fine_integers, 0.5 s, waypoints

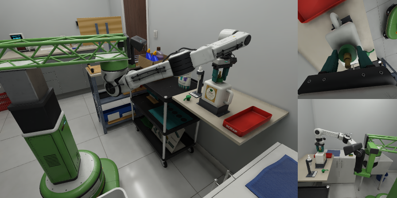R 906 -85 201, 0 0 -100, -100 -4 0, 53. Base. Camera 327 -780 553, 19 84 -51, 97 -24 -3
90561,-8478,20135,-22588,21781,14,5280,0,0,0

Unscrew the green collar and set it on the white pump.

90565,-8462,20168,-11426,29242,38,1280,-2,0,1
